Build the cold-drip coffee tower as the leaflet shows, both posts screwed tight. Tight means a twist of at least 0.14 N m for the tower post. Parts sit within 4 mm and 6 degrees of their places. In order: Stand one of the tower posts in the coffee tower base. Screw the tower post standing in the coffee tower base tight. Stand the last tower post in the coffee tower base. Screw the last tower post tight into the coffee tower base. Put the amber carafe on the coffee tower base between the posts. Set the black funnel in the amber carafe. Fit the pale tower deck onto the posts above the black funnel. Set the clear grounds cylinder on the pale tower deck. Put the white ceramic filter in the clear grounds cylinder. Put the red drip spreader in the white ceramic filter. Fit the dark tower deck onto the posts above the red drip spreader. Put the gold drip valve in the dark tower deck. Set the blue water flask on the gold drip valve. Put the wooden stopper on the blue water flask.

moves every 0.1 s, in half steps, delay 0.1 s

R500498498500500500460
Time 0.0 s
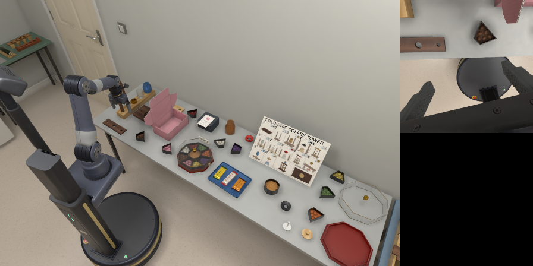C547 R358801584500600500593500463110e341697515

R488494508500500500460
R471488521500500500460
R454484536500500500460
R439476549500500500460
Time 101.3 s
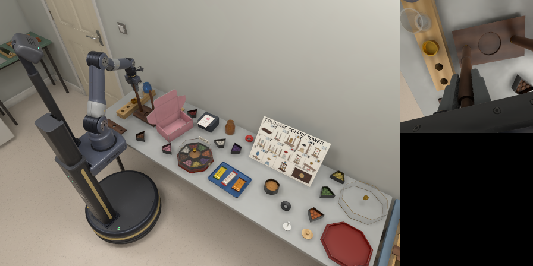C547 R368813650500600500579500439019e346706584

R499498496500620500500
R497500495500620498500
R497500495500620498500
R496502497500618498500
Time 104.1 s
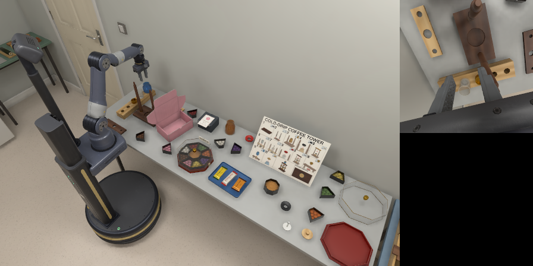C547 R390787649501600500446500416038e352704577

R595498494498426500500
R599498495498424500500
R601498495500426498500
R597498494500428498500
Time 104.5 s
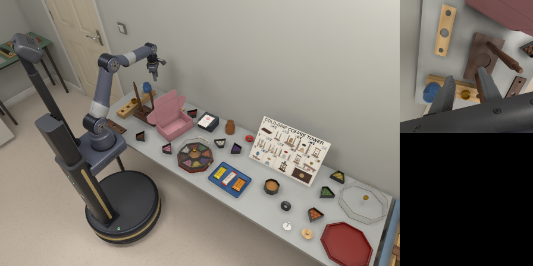C547 R412787649500600499499499400038e363710582

R597496494500426500500
R597498494500426500500
R597498494500426500500
R591502495500430498500
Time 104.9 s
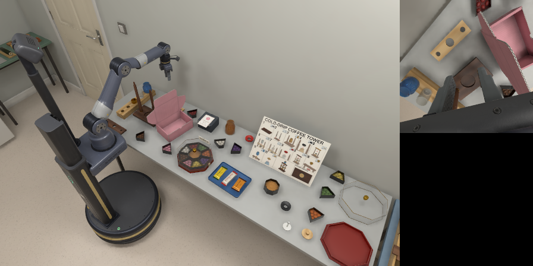C547 R433786648500600500550500414038e376721586

R568516495500448498500
R542528496500468500500
R519530498500484500500
R506528499500494498500
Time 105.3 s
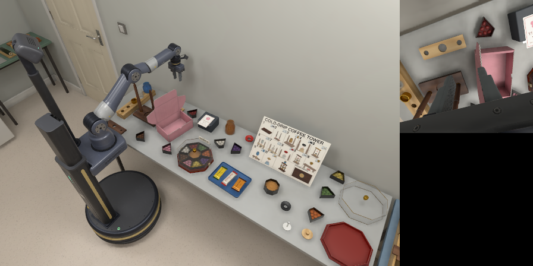C547 R448790647500600500580500440038e387734590

R500514500500498498500
hold
hold
hold
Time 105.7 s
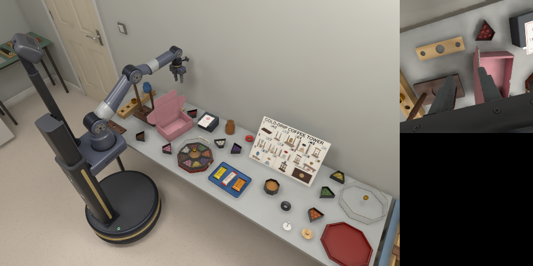C547 R450794648500600500582500442038e387735590

hold
hold
R496498497
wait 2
R498498500
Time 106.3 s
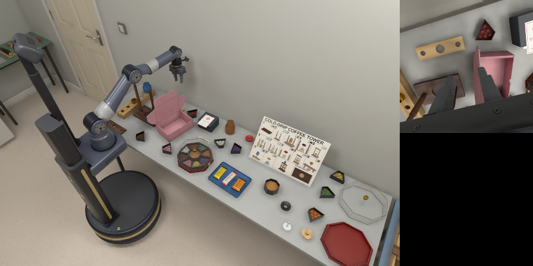C547 R449794647500600500582500442038e387734590

hold
hold
B500495500
B501486500
B501476500
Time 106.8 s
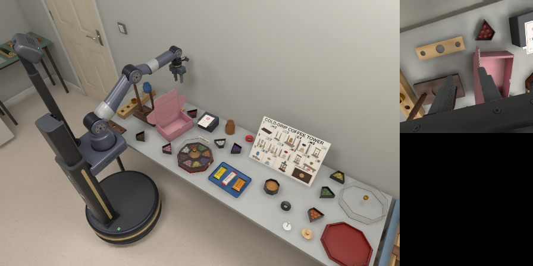C547 R450794647501600500582499442038e387734589

B502467500
B502459500
B503451499
B503445499
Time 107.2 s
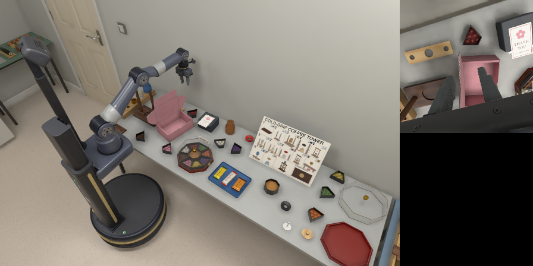C547 R463794639501600500582499442038e399734582

B504440500
B504435500
B504433499
B504431499
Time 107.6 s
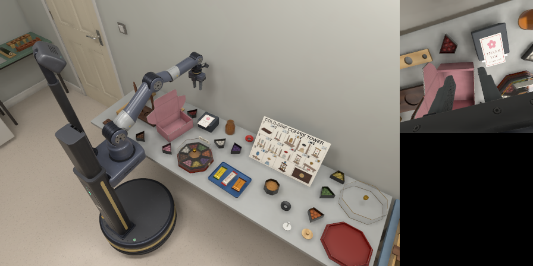C547 R486794624501600500581499442038e420734569

B504430500
B504433500
B504435499
B504441499
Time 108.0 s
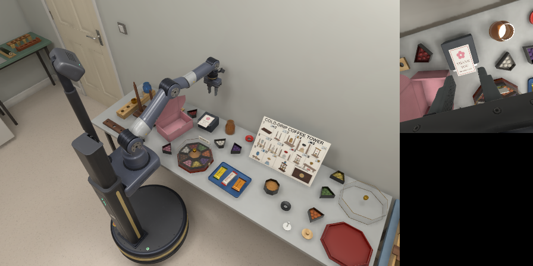C547 R512794608500600500581500442038e446734552

B503446500
B503453500
B502460499
B502469499
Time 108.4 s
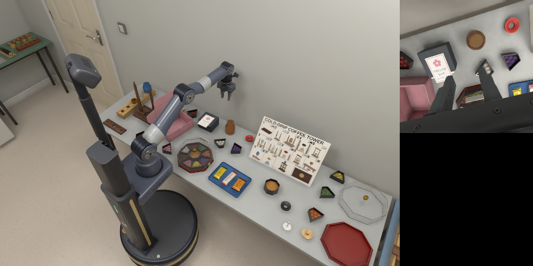C547 R531794596500600500581500442038e466734539

B501478500
B501487500
hold
hold
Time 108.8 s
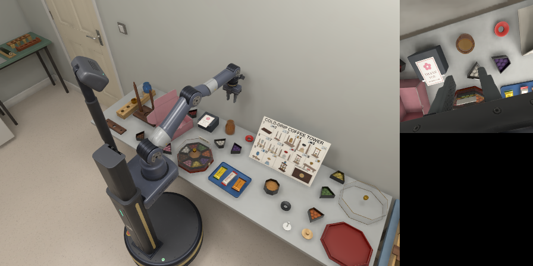C547 R538794591500600500581500442038e475734534

hold
hold
hold
R498522498500500500538
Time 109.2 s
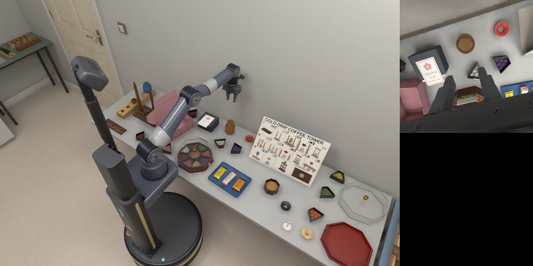C547 R538794591500600500581500442038e475734534

R498550498
R500576498
R500588498
R498594498
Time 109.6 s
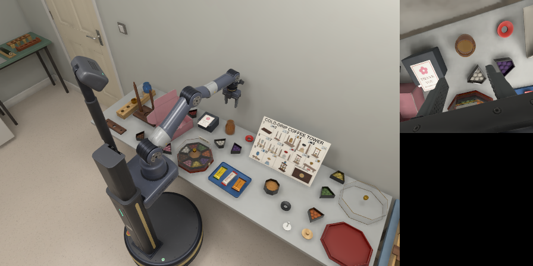C547 R538806591500600500581500442067e476735534

R498592498
R498582498
R500568498
R500546500
